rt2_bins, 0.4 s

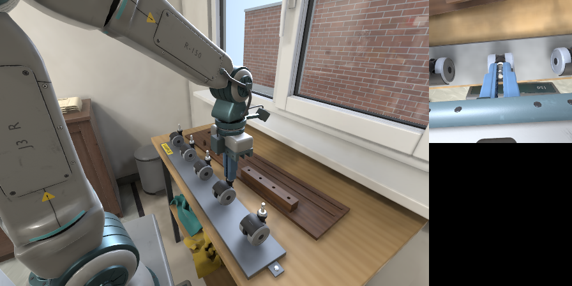R 365 88 102, 0 -1 -100, 6 -100 1, 7. Camera 161 -264 407, 37 80 -47, 90 -43 -3

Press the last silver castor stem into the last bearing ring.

0 128 128 124 129 128 128 209
